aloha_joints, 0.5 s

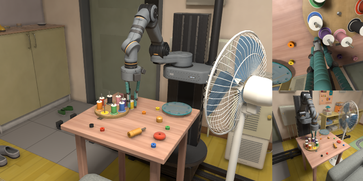R joints 44 -45 31 106 -13 49 -39, 537 -98 29, 0 0 -100, 46 -89 0, 26. Torso joints 627. Base. Camera 1534 492 550, -81 -46 -36, -49 87 0
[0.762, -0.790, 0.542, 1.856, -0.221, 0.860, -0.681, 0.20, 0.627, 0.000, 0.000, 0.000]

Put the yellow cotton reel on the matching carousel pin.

[0.742, -0.763, 0.468, 1.816, -0.261, 0.996, -0.723, 0.17, 0.627, 0.000, 0.000, 0.000]
